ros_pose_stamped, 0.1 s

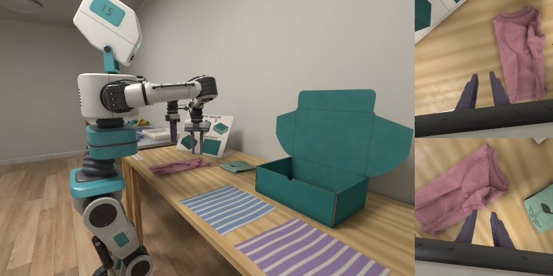R 457 -61 98, 0 0 -100, 78 -63 0, 33. L 413 154 132, 0 0 -100, -11 -99 0, 28. Base. Camera -98 -1043 405, 52 83 -20, 84 -54 0
right_pose: {position: {x: 0.4571, y: -0.0609, z: 0.0981}, orientation: {x: -0.903, y: -0.430, z: 0.002, w: 0.001}}
right_gripper: {position: 0.0327}
left_pose: {position: {x: 0.4128, y: 0.1540, z: 0.1317}, orientation: {x: 0.999, y: -0.053, z: 0.000, w: 0.001}}
left_gripper: {position: 0.0281}
base: {forward: 0.0000, left: 0.0000, turn_left: 0.000}

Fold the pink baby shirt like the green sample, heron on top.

right_pose: {position: {x: 0.4578, y: -0.0607, z: 0.0926}, orientation: {x: -0.875, y: -0.484, z: 0.002, w: 0.001}}
left_pose: {position: {x: 0.4164, y: 0.1606, z: 0.1318}, orientation: {x: 0.999, y: -0.048, z: 0.000, w: 0.001}}
